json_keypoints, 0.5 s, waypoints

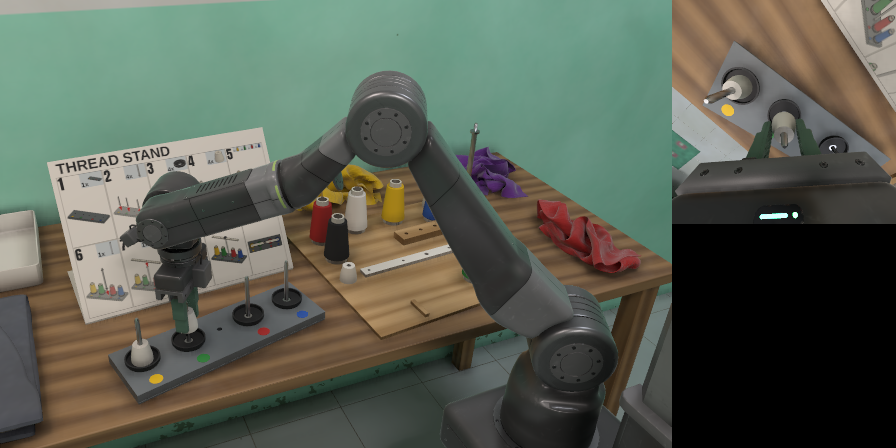R 422 490 74, 0 -1 -100, 82 -58 0, 34. Base. Camera -488 649 777, 78 -37 -50, -41 -91 3
{"arm": {"points": [422.7, 490.4, 194.5, 400.4, 505.2, 74.5, 444.4, 474.2, 74.5]}, "base": [0.0, 0.0, 0.000]}

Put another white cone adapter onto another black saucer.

{"arm": {"points": [422.6, 489.7, 165.6, 403.0, 503.6, 45.5, 442.6, 475.2, 45.6]}, "base": [-0.1, 0.3, 0.000]}
